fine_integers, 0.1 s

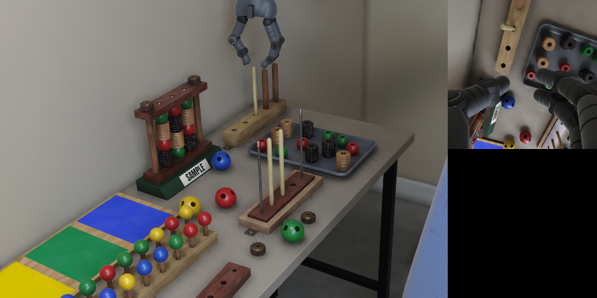R 861 -297 243, 2 3 -100, -92 -38 -3, 32, tips 0 -28 176, 15 26 178, -15 27 178. Base. Camera -247 945 840, 63 -62 -46, -73 -68 -7
86089,-29730,24254,-25858,17242,27,3190,0,-2780,17630,1517,2647,17802,-1517,2672,17755,0,0,0

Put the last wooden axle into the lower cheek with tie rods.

89395,-32383,23944,-25815,17325,-254,3150,0,-2706,17649,1517,2677,17809,-1517,2685,17750,-6,4,-1
